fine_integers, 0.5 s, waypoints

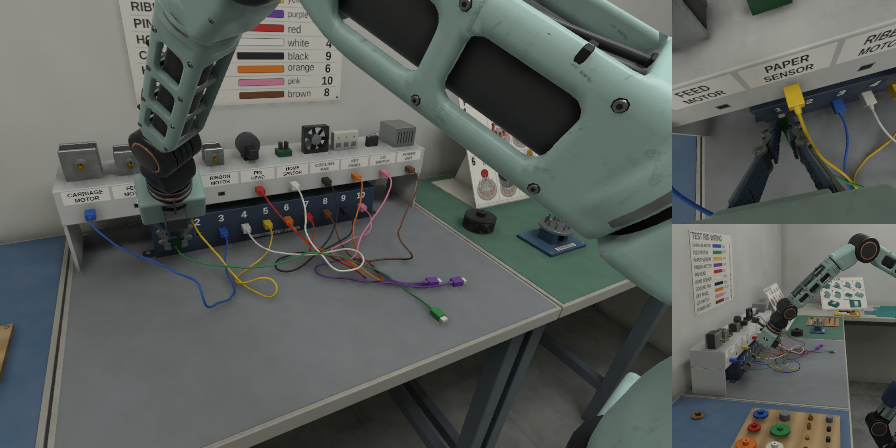R 762 66 855, 54 -12 -83, -22 -97 0, 15. Base. Camera 87 258 1263, 66 -58 -49, -63 -77 6
76167,6579,85546,29269,-3286,8845,1464,0,0,0

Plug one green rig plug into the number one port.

77727,6180,85370,29288,-3284,8834,0,-10,3,0
